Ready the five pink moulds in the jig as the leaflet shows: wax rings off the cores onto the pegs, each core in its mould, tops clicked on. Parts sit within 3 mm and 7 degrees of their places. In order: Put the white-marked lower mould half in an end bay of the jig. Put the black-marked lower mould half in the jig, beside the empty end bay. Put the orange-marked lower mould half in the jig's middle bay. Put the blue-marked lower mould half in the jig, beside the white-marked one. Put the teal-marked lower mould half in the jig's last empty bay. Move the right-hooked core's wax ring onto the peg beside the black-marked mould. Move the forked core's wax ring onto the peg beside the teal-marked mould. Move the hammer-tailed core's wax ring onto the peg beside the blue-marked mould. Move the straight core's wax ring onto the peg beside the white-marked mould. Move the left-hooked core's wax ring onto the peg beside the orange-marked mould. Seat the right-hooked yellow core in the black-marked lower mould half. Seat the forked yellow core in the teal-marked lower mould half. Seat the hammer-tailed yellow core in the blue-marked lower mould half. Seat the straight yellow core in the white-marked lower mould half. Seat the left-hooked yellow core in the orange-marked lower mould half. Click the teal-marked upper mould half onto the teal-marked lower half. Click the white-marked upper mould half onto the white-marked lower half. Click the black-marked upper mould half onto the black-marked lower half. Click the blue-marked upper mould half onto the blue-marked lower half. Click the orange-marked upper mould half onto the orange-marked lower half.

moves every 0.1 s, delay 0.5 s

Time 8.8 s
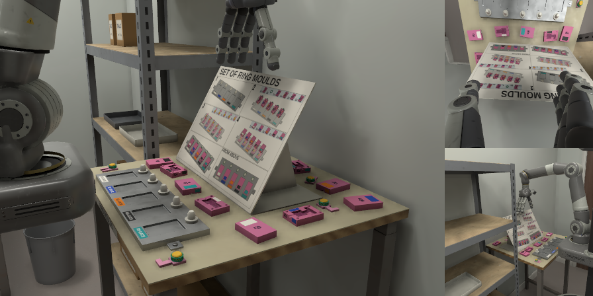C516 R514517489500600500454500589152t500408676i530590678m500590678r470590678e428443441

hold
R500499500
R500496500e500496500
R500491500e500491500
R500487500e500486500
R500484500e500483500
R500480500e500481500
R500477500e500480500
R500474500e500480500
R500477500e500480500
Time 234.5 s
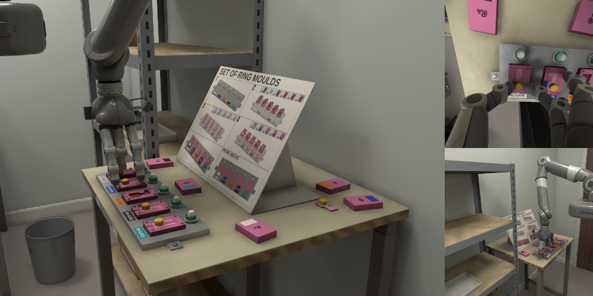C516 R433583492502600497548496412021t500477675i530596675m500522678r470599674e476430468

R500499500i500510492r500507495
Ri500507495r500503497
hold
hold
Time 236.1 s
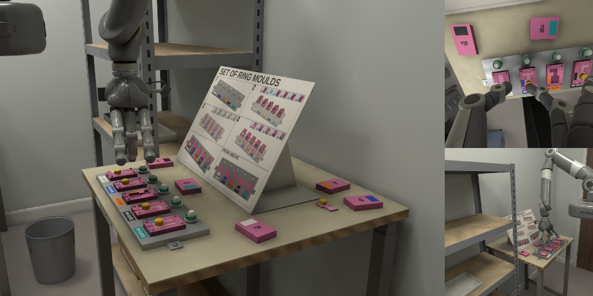C516 R449570480500600497519497402026t500474676i530624657m500524678r470624657e474411444

R550495463500527501500
R550495463501524501500
R550495464501519501500
R550495464501516501500
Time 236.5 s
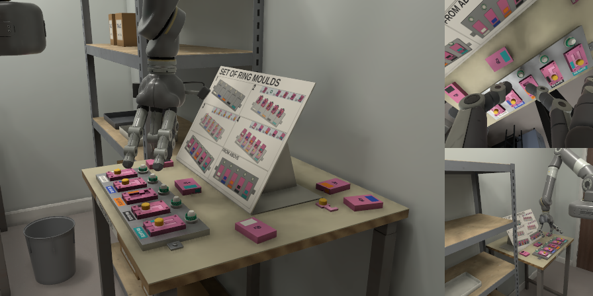C516 R471567463497600498470497405026t500474676i530624657m500524678r470624657e472407423

R553497469502513500500
R556500475502510500500
R558504487501506500500
R559509500501504500500
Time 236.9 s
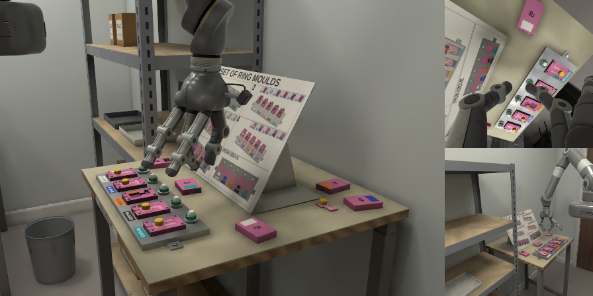C516 R493564446494600501435497424026t500474676i530624657m500524678r470624657e471410403

R557513515501502501500
R553515526500501500500e525549513
R545517533500501499500
R537518535500502499500e519541526
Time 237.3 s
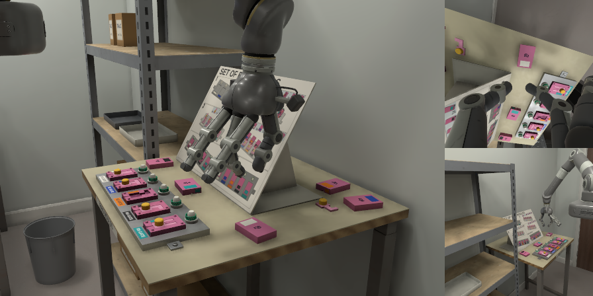C516 R518564433493600504422497437026t500474676i530624657m500524678r470624657e473421392

R527518534499503499500e515538524
R517519528499503498500
R509518517
R504517509
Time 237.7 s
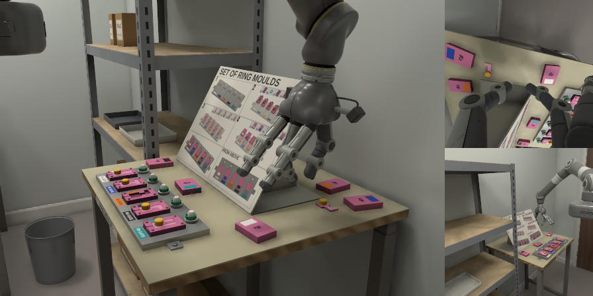C516 R542569441491599506420496440026t500474676i530624657m500524678r470624657e484441398

R502512504499500499500
R500508502
R500503501500500499500
hold
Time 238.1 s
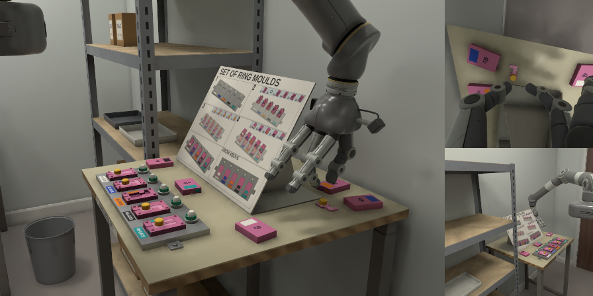C516 R553578453491599506418496443026t500474676i530624657m500524678r470624657e489455407

hold
R499503500500491500500
R499506501500484500500
R499509501500489500500
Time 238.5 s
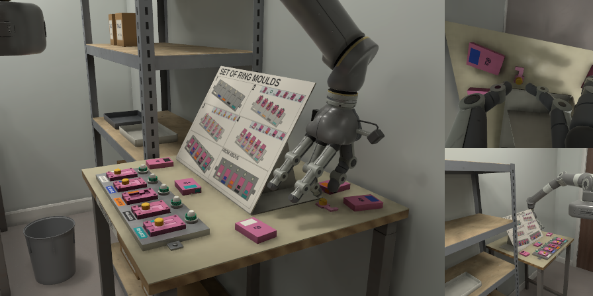C516 R554582455492600505418496443026t500474676i530624657m500524678r470624657e489458409

R500510501
R500509500
R500506500
R500503500
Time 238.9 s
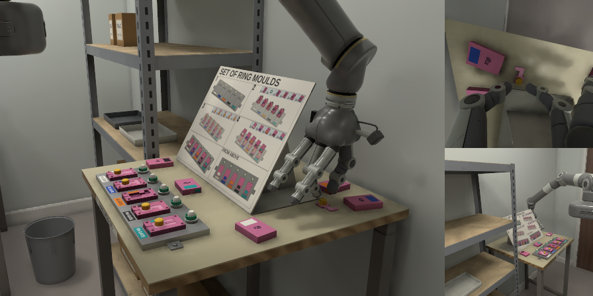C516 R553583454492600504423496436026t500474676i530624657m500524678r470624657e489460408

hold
hold
hold
Rt500505500m500495500
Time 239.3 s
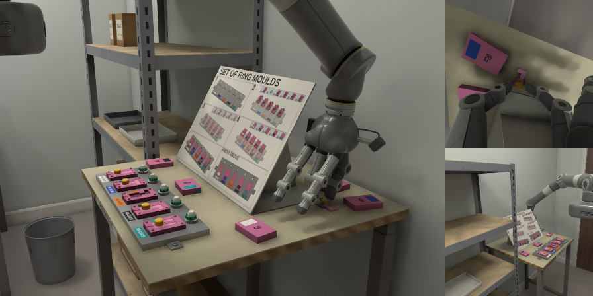C516 R553587455491600504428496431026t500474676i530624657m500524678r470624657e490463409

hold
Rt500505500
Rt500505500m500495500
Rt500505500m500495500
Rt500502499m500498499
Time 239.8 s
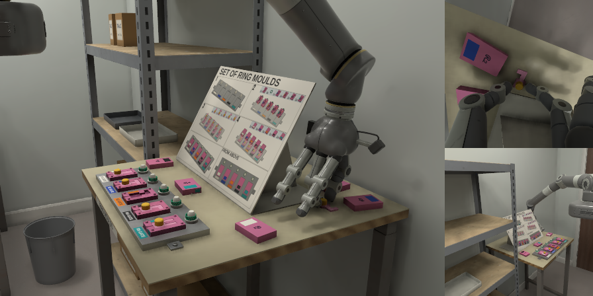C516 R553588455491600504427496431025t500475676i530624657m500523678r470624657e490463409

Rt500504498i500498502m500494497r500496503
Rt500506497i500494505m500489495r500493506
R499495499500499500500i500492507r500492506
R499487497t500506498i500492506r500492506
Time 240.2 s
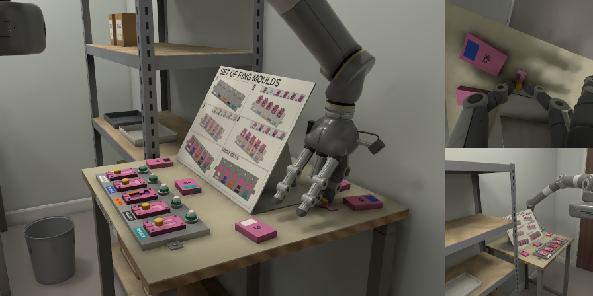C516 R553588455491600504427496431014t500480676i530624657m500518678r470624657e490463409

R497479489500497500500i500492506r500492506
R490477476501494501500i500492506r500492505
R481477463502489501500i500492505r500492505
R470480456502485501500i500492505m500490497r500492505
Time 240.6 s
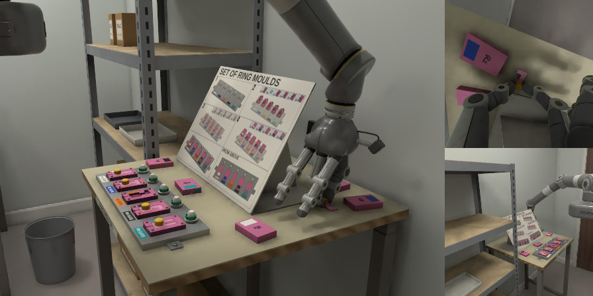C516 R553587455491600504428496431012t500481675i530620662m500516677r470619662e490462409

R459483458501481500500i500495503r500492505
R449486466500479500500i500494503r500492504
R443488479499477500500r500492504e475472467
R440491492499475501500i500495502r500493504
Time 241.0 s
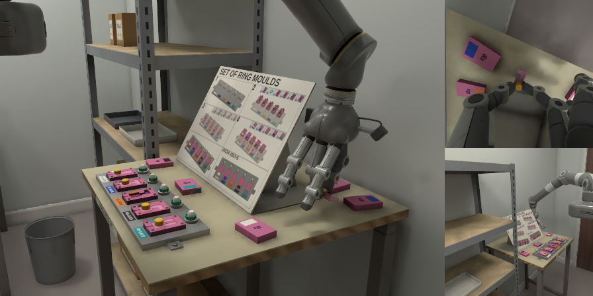C516 R548577445491599504435497424012t500481675i530610669m500516677r470609668e486452398

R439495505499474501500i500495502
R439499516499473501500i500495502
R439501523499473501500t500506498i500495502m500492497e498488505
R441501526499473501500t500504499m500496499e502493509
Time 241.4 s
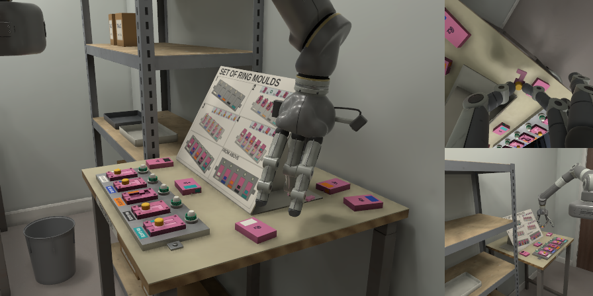C516 R527571430492600502462498407011t500481675i530602673m500516677r470599674e475438380

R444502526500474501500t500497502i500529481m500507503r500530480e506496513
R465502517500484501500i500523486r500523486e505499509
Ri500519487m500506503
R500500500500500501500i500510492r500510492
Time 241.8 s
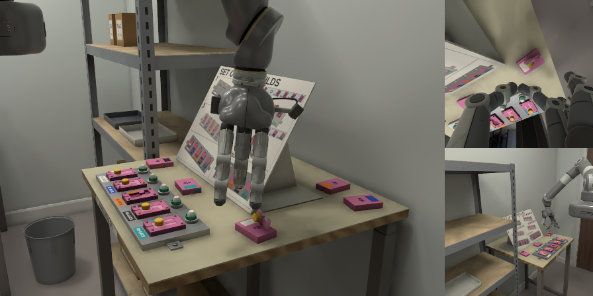C516 R500570436492600497503497400000t500486674i530596675m500507675r470595677e470430378

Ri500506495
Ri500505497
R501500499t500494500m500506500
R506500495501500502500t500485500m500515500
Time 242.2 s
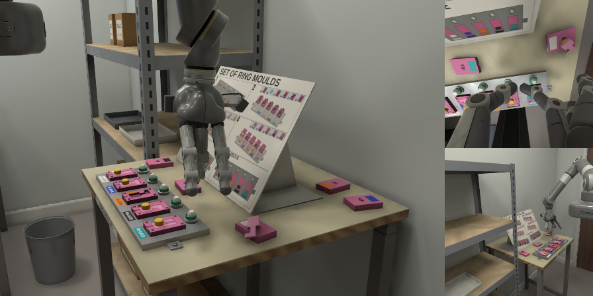C516 R484570443493600494528496404006t500484675i530618662m500513677r470617663e472429382

R514501489503499504500t500481500m500519500
R525502481505499507500m500515500e491518474
R533503474507500510500e489528468
R540504468508501512500t500496500e491534471
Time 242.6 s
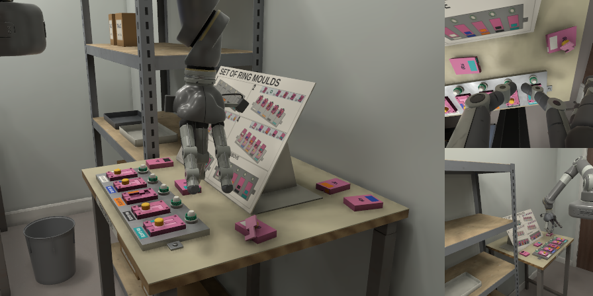C516 R484570443493600494528496404009t500482676i530624657m500515678r470624657e472429382

R543504467509501513500e496538479
R541504469509501513500e502539489
R538504471507501512500
R531505476505501509500
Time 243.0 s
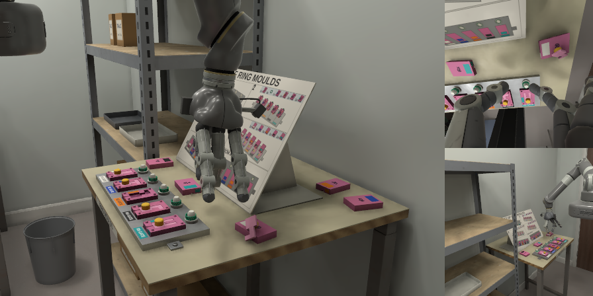C516 R494571435482598501528506404045t500465676i530625657m500533678r470625657e468436372

R522508482504501507500
R508512492
R496515500500500501500
R493514503
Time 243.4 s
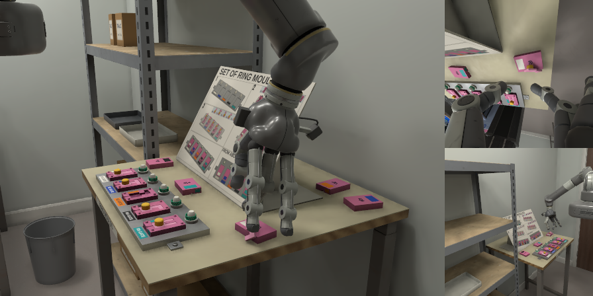C516 R512572421464592514524524406047t500464676i530625657m500535678r470625657e469453367

R495510503
R498505501
hold
hold
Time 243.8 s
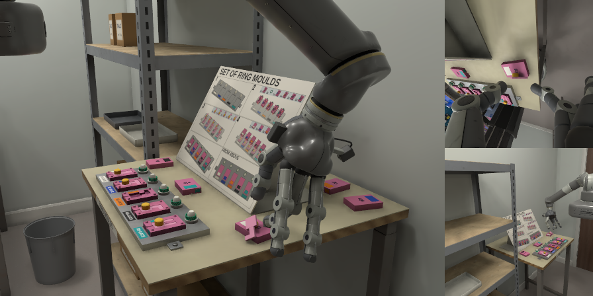C516 R516577417457588518521530407048t500464676i530625657m500535678r470625657e472461369

hold
R499504500500501500500
R498507500
R496509501
